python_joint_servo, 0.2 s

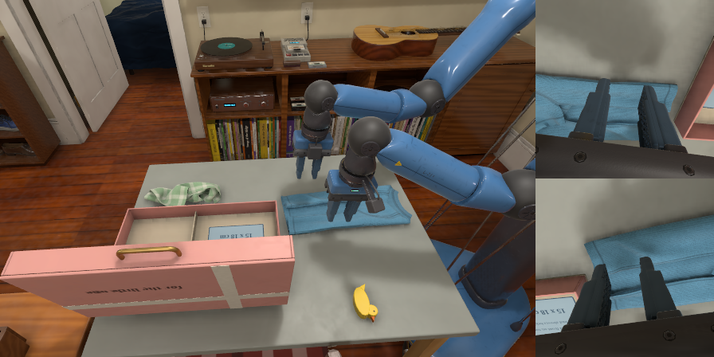R joints -14 30 78 1 -103 -75, 611 -79 101, 9 4 -100, -100 2 -9, 32. L joints -15 23 92 1 -109 -76, 564 88 113, 10 -4 -99, 99 -1 10, 32. Torso joints 671. Base. Camera 755 544 662, -4 -74 -68, -100 7 -2
right.servo_j([-0.247, 0.528, 1.357, 0.015, -1.792, -1.305])
right.gripper.move(0.032)
left.servo_j([-0.254, 0.394, 1.614, 0.012, -1.901, -1.324])
left.gripper.move(0.032)
torso.move(0.671)
base.move(0.000, 0.000, 0.000)

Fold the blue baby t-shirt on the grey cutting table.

right.servo_j([-0.240, 0.576, 1.241, 0.035, -1.753, -1.306])
left.servo_j([-0.259, 0.459, 1.475, 0.026, -1.855, -1.314])
